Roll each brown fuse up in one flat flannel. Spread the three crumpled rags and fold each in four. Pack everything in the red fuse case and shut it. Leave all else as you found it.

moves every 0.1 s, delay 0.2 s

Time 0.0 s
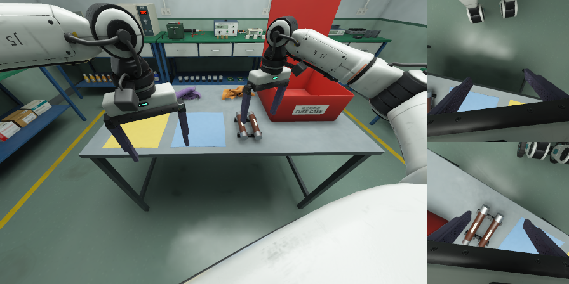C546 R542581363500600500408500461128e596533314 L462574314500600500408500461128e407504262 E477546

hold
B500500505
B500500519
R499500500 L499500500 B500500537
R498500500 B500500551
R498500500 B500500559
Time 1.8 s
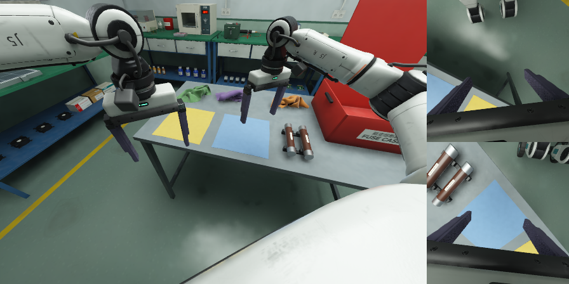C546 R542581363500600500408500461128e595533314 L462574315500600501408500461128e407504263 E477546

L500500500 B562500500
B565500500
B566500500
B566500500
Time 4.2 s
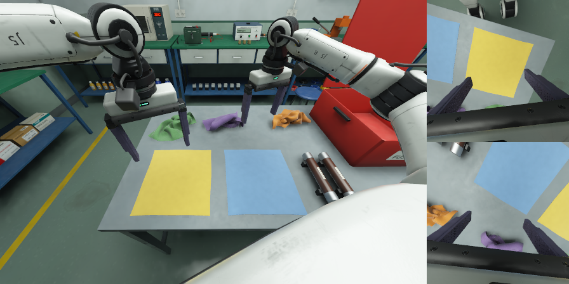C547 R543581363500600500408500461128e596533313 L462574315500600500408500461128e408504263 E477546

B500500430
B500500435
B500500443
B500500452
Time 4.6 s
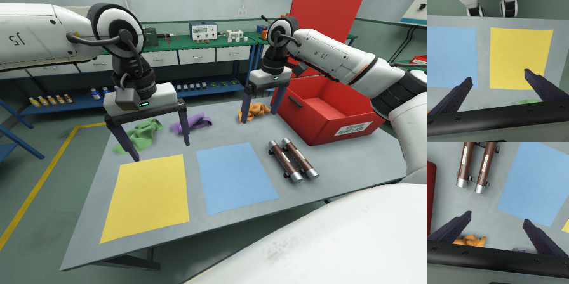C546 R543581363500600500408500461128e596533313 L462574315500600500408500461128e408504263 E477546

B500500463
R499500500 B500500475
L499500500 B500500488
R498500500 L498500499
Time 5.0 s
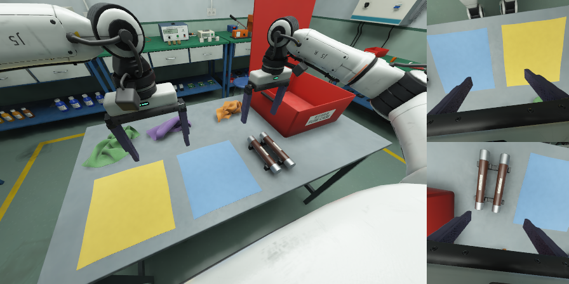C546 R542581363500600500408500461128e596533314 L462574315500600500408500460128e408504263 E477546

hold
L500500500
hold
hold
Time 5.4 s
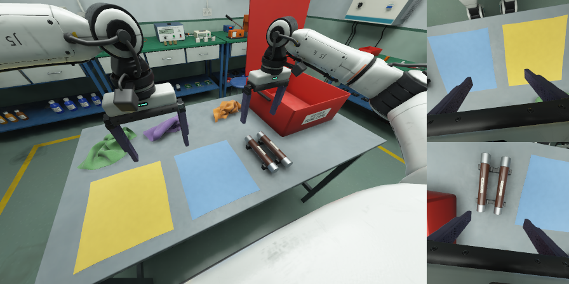C546 R542581363500600500408500461128e596533314 L462574314500600500408500460128e407504262 E477546

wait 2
E510501
E535503
E564505
E583506
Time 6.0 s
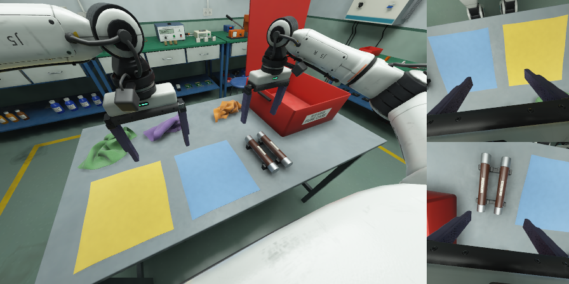C547 R545581362500600500407500463128e597533312 L464574315500600500407500463128e408504265 E478546

E579505
E554504
hold
hold
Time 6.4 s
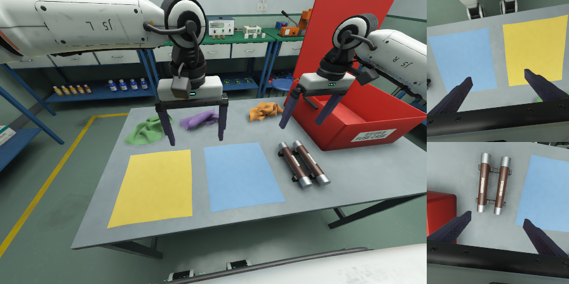C548 R585581340500600500400500494128e619532276 L493573322500600500400500494128e424503291 E496548

hold
hold
hold
hold
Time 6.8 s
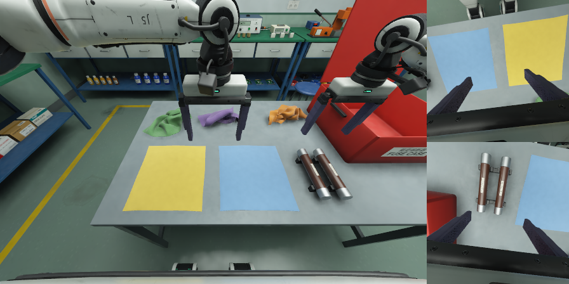C548 R592581335500600500400500500128e621532268 L499573322500600500400500500128e428503296 E500548

R500506494500500500485 L496504496500500500488
R500513488500500500471 L491508491500500500477
R499518483 L488511488
R499520480500500500460 L487512486500500500465
R499522479500500500480 L485514484
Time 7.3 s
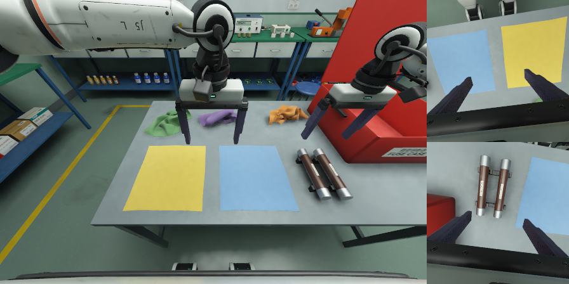C548 R591586330500600500400500500105e624534264 L495576319500600501400500500128e424504295 E500548

R499523479500500500484 L483516483500500500470
R499524480 L482517483
R500524482499500501486 L482516482499500500489
R500523487 L482516482
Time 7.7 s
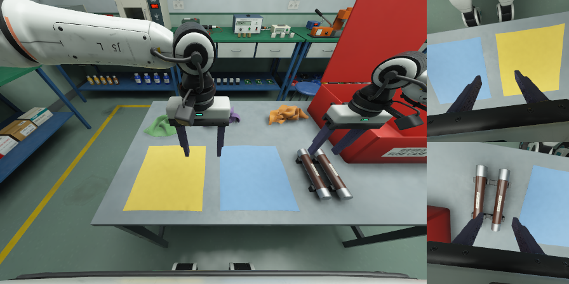C548 R591596321501600501400501500071e628537256 L488583312501600501400501500081e415506294 E500548

R500522491500500500500 L482516482500500501489
R500523495 L483516483
R500523499 L484515484499500500488e484502494
R500522501 L485514485e487501494
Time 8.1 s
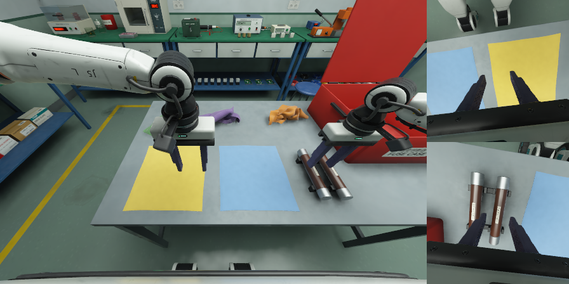C548 R591606317500600500400500500057e630539252 L480590304500600501400500500059e408508292 E500548

R500521500 L487511487500500500489e490505496
R500518500 L490509490e491505497
R500513500 L493507493
R500507500 L496504496
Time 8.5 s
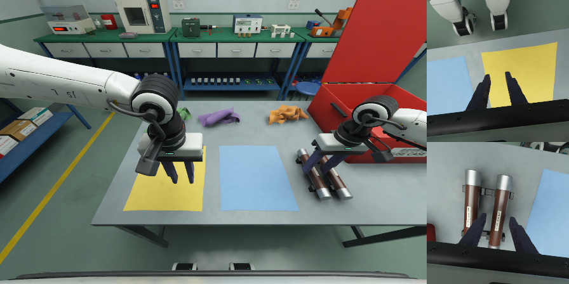C548 R591615317500600500400500500057e629541253 L475595298500600501400500500036e402510290 E500548

hold
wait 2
R500500500500500500463
hold
hold
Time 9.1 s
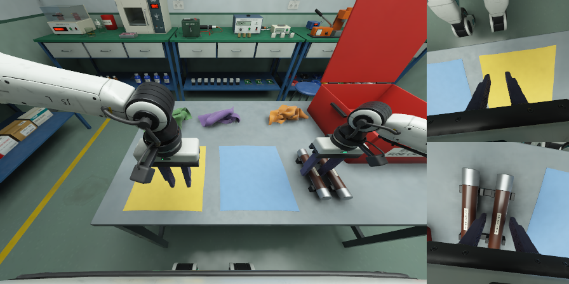C548 R591617317500600500400500500057e629541253 L474596297500600500400500500036e401510290 E500548

hold
hold
hold
hold
hold
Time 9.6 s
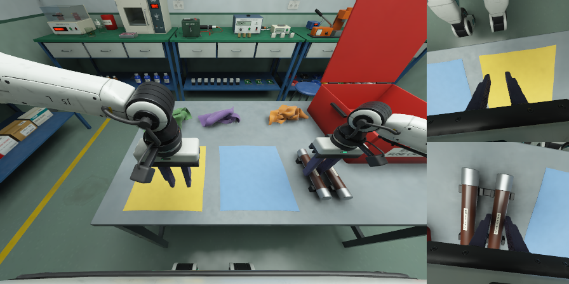C548 R591617317500600500400500500034e629542253 L474596297500600500400500500036e401510290 E500548

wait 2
R501493500
R501486500
R500480501
R499479501
R499481500
R499487500
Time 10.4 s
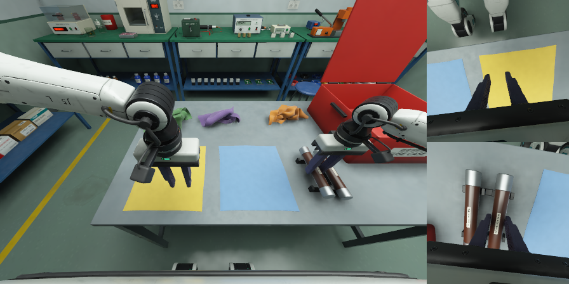C548 R591611317500600500400500500034e629540252 L474596297500600500400500500036e401510290 E500548

R494493501
R487497501
R476498501
R467499502
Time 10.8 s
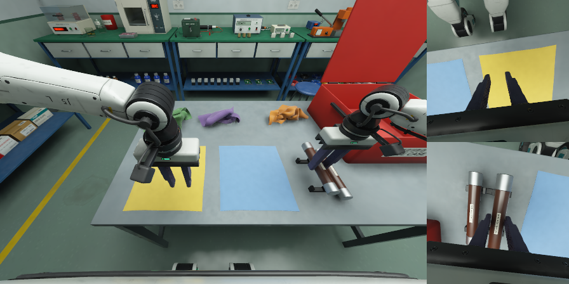C548 R589607317500600500400500501034e629540254 L474596297500600500400500500036e401510290 E500548

R459499502
R454499502e484503528
R450499503e479504532
R448499503e476504533
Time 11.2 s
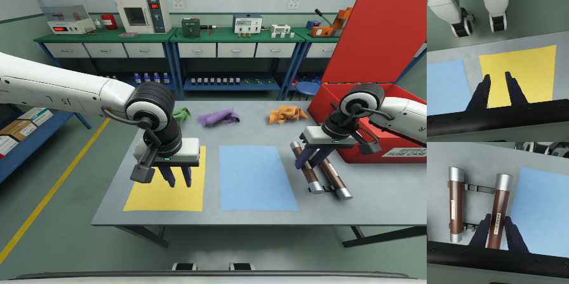C548 R574607318500600500400500501034e623542264 L474596297500600500400500500036e401510290 E500548

R450499502
R453498502
R459499501
R465500501
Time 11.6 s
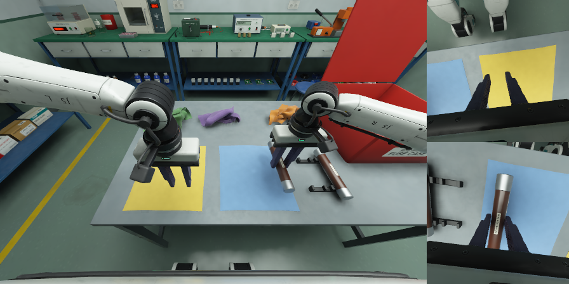C548 R552606319501600500400501501034e612543278 L474596297500600500400500500036e401510289 E500548

R470505501
R474511500
R480516500
R486517500
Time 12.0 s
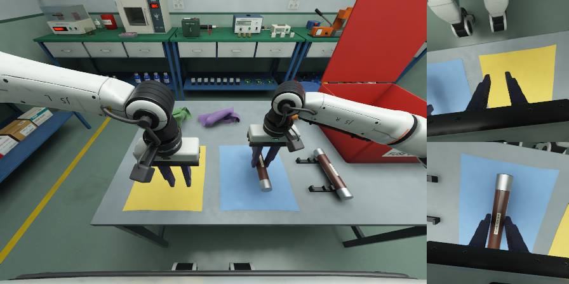C548 R537608320500600500400500501034e602546286 L474596297500600500400500500036e401510290 E500548

R493514500
R498510500
R500508500
R501507499
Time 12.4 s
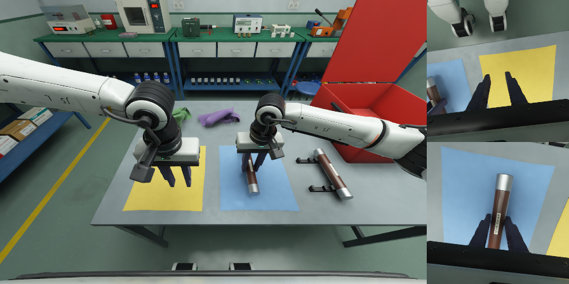C548 R532615320500600500400500501034e599549287 L474596297500600500400500500036e401510289 E500548

R500505500
R500504500
hold
hold
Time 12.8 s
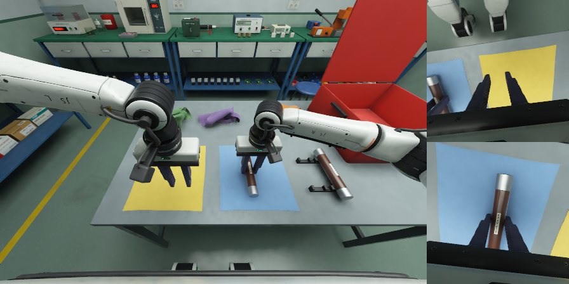C548 R532619320500600500400500500034e599550287 L474596297500600500400500500036e401510290 E500548

hold
R500500500500500500510
R500500500500500500504
hold
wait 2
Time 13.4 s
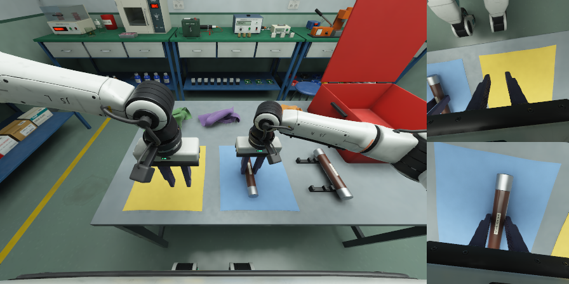C548 R532619320500600500400500500038e599550287 L474596297500600500400500500036e401510290 E500548

hold
R500500500500500500510
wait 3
R500500500500500500510
hold
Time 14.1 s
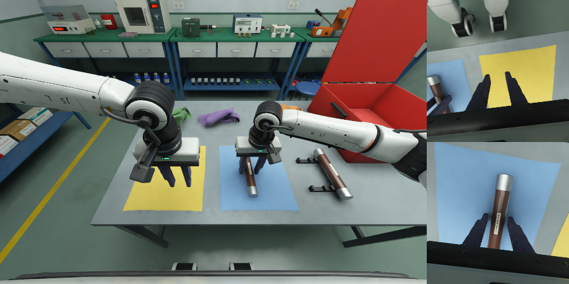C548 R532619320500600500400500500048e599550287 L474596297500600500400500500036e401510290 E500548

hold
hold
R500497500
R500493500
R500487500
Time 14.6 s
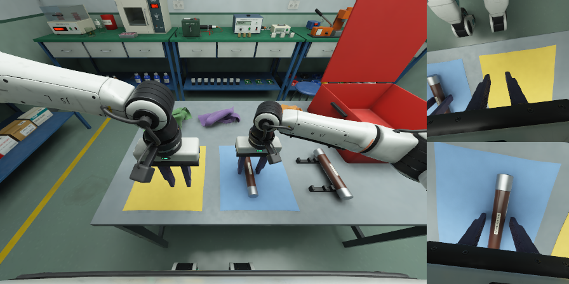C548 R532619320500600500400500500058e599550287 L474596297500600500400500500036e401510290 E500548

R500482500
R500480500
R500482500
R500489500
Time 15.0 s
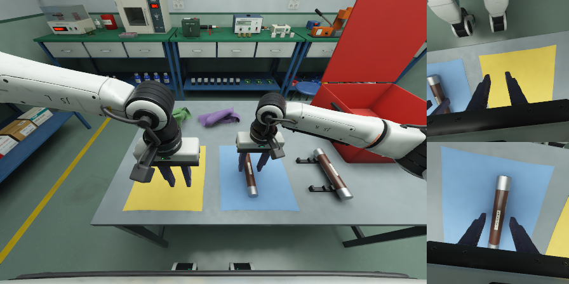C548 R532611320500600500400500500058e600547287 L474596297500600500400500500036e401510290 E500548

R500495500
R500499500
hold
hold
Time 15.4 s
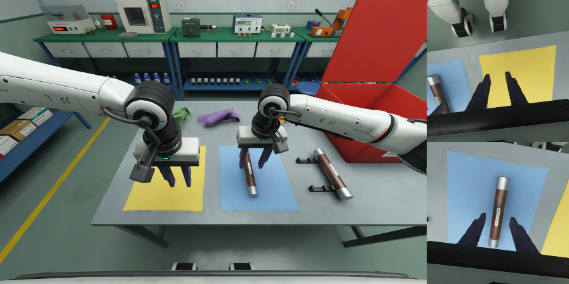C548 R532608320500600500400500500058e600546288 L474596297500600500400500500036e401510290 E500548

R493501509500500500496 L503503498
R486501518500500500491 L507506497
R480501526 L511509496
R477502530500500500488 L514510496
R476502532 L520511496
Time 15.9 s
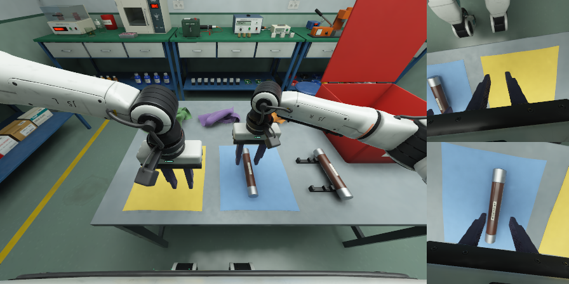C548 R526609327500600500400500500049e593546292 L477598296500600500400500500036e404511291 E500548

R476502533501500500495 L527512496
R477502531 L535514497
R479503527501500500496 L540515497e544506513
R484503521 L542516497
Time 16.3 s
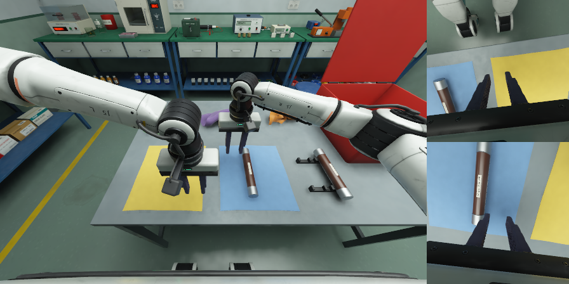C548 R516610340500600499400500500040e577545298 L488604294500600500400500500036e417514297 E500548

R488504514 L540517496
R493507507 L532516497
R496510502 L522516499
R498514500 L513517500
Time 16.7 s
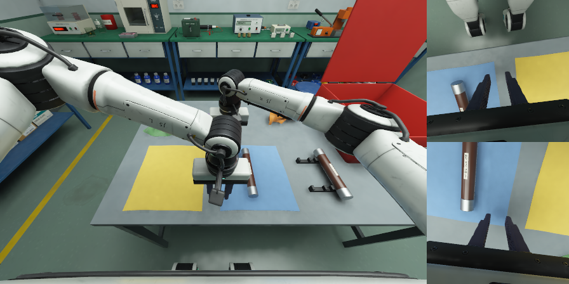C548 R510612347500600499400500500036e568545300 L505611292500600500400500500036e435518301 E500548

R499517500 L506517500
R499516500 L503515500
R499512500 L502512500500501500500
R500507500 L501507500
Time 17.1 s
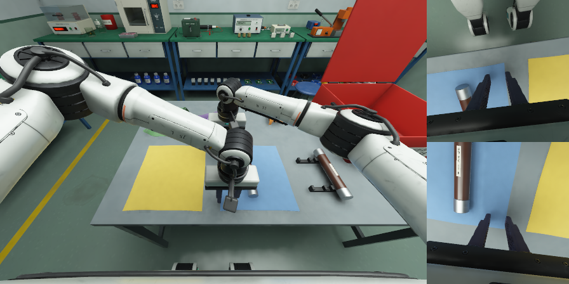C548 R510619347500600500400500500036e567548299 L509618292500600500400500500036e440523301 E500548

R500502500
hold
hold
hold
R500501500 L500501500
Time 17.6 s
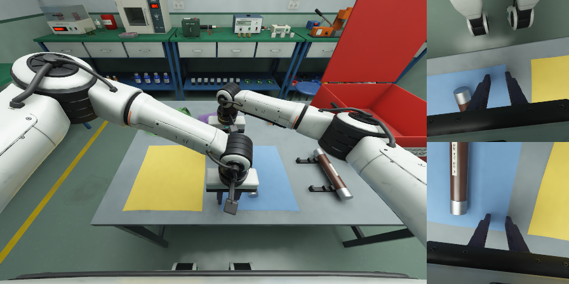C548 R510620347500600500400500500036e567549299 L509620292500600500400500501036e440524302 E500548

R500502500 L500502500
R500503500 L500503500
R500503500 L500503500
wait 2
R502503500500500500494 L501503500500500500494
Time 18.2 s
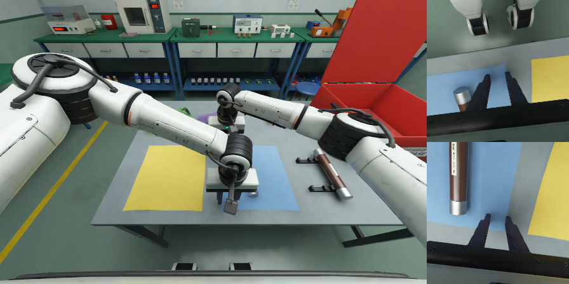C548 R510621347500600500400500500036e567549299 L509621293500600500400500501036e440525302 E500548

R503502500500500500490 L502502500500500500490
R504502500 L503502500
R504502500500500500493 L504502500500500500490
R504502500 L504502500
R504502500500500500495 L503502500500500500490
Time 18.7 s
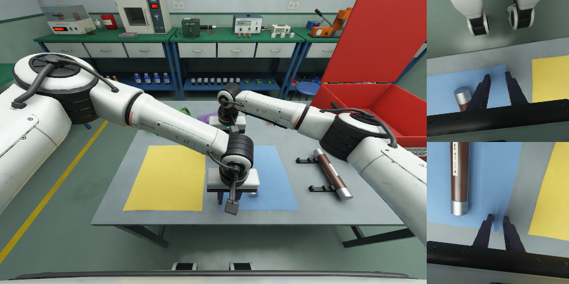C548 R511621347500600500400500500020e569549299 L510620293500600500400500501027e441525302 E500548

R504502500 L503502500
R504502500499500499495 L503502500499500500493
R504502500 L503502500
R504502500500500500495 L503502500500500500495
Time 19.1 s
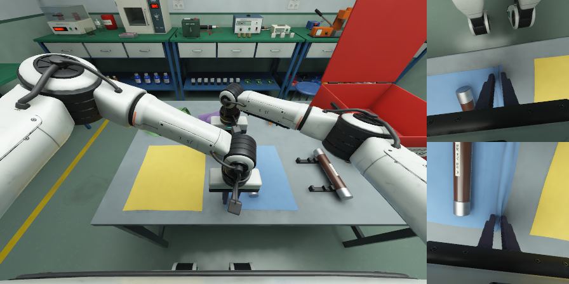C548 R512621347500600500400500500010e570549299 L511620293500600500400500501009e443525302 E500548

R505502500500501500495 L504502500500500500495
R505502500 L504502500
hold
hold
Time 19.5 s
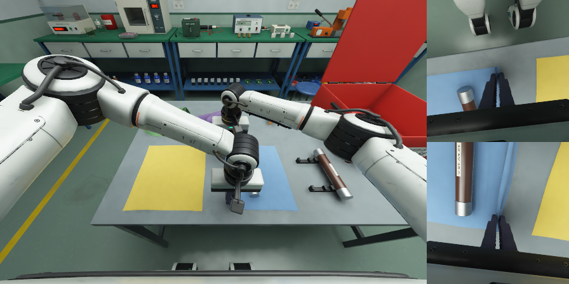C548 R513621347500600500400500501007e571549299 L512620293500600500400500501007e444525302 E500548

L501502499
hold
hold
hold
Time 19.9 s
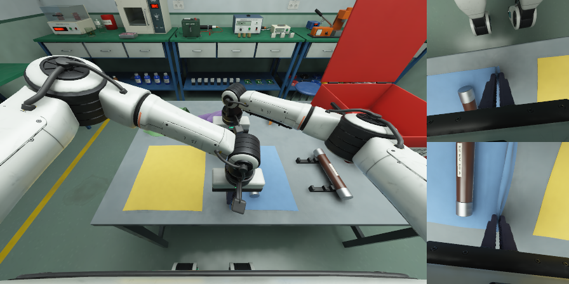C548 R513621347500600500400500501007e571549299 L513620293500600500400500501007e444525302 E500548

hold
R504498501 L504498500
R506493501 L507493500
R508489500 L508489500
R508487500 L508487500
R508487500 L509487500
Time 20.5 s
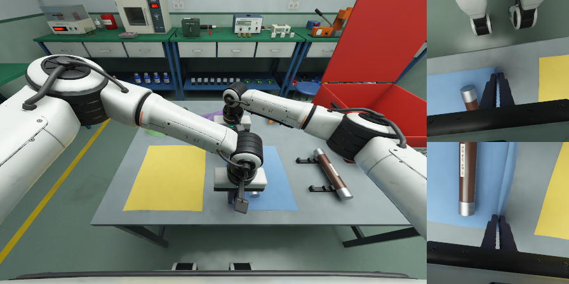C548 R515619347500600500400500501007e573548298 L515618292500600500400500501007e445524301 E500548

R509487500 L509488500
R509488500 L510488499
R510489500 L511488500
R512490500 L512490500
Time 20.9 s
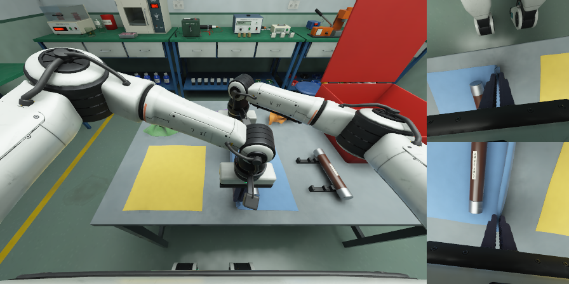C548 R519613347500600500400500501007e576545298 L519613292500600500400500501007e448522300 E500548

R514491500 L514491500
R516492500 L515493500
R516495500 L515496500
R515499500 L515499500
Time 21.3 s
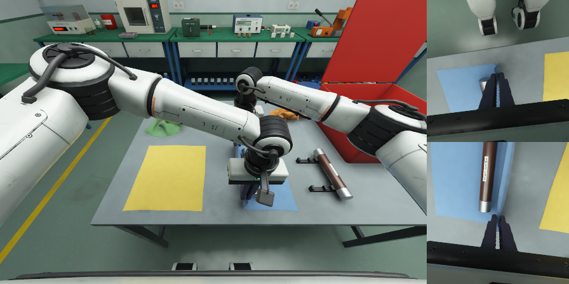C548 R525608347500600500400500501007e582543297 L524608293500600500400500501007e453521299 E500548

R514501500 L515501499
R513503500 L514502500
R512504500 L512503500
R510504500 L510504500
